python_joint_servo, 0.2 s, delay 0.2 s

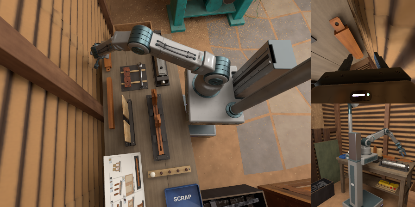R joints 11 66 -8 69 -40 29 -61, 735 -271 100, 26 -49 -83, 94 -6 33, 65. Torso joints 608. Base. Camera 344 377 1072, 1 -29 -96, -100 -2 0
arm.servo_j([0.184, 1.143, -0.132, 1.204, -0.705, 0.506, -1.064])
arm.gripper.move(0.065)
torso.move(0.608)
base.move(0.000, 0.000, 0.000)

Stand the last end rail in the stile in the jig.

arm.servo_j([0.138, 1.236, -0.187, 1.118, -0.801, 0.648, -1.200])
